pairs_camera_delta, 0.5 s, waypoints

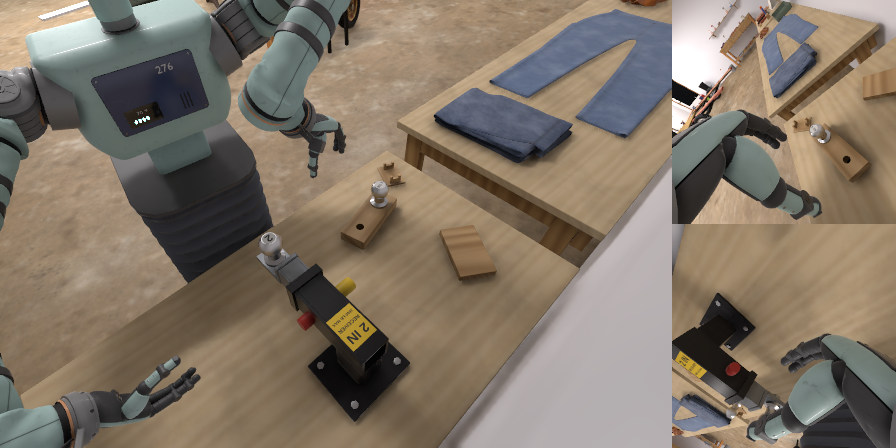R -224 216 530, 74 -54 40, -1 59 81, 70, tips 13 -2 104, 18 80 106, 3 81 105. L -17 -122 684, 4 64 77, -58 65 -50, 70, tips 13 2 104, 17 -81 106, 4 -80 105. Base. Camera 765, -4 -64 -77

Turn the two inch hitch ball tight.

done
